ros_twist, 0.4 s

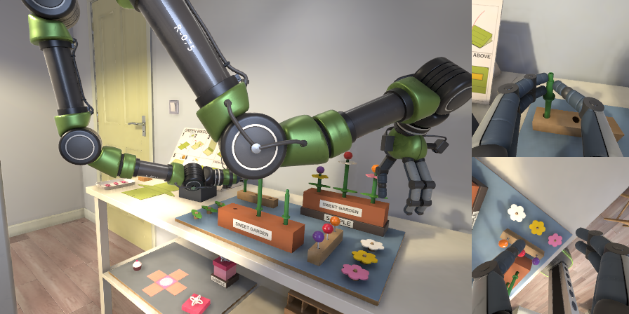R 545 -489 947, 0 0 -100, -62 -78 0, 79, tips 0 -49 146, 12 47 147, -12 47 147. L 666 79 878, 97 22 -8, 22 -98 0, 7, tips 0 12 146, 12 -12 147, -12 -12 147. Camera -75 -640 1114, 68 71 -16, 72 -69 3

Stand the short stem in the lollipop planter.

right_twist: {linear: {x: 0.000, y: 0.000, z: 0.000}, angular: {x: 0.00, y: 0.00, z: 0.00}}
right_gripper: {position: 0.080}
right_thumb: {thumb_x: 0.000, thumb_y: 0.000, thumb_z: 0.000}
right_index: {index_x: 0.000, index_y: 0.000, index_z: 0.000}
right_middle: {middle_x: 0.000, middle_y: 0.000, middle_z: 0.000}
left_twist: {linear: {x: -0.065, y: -0.052, z: 0.083}, angular: {x: 0.02, y: 0.00, z: -0.14}}
left_gripper: {position: 0.000}
left_thumb: {thumb_x: 0.000, thumb_y: 0.000, thumb_z: 0.000}
left_index: {index_x: 0.000, index_y: 0.000, index_z: 0.000}
left_middle: {middle_x: 0.000, middle_y: 0.000, middle_z: 0.000}
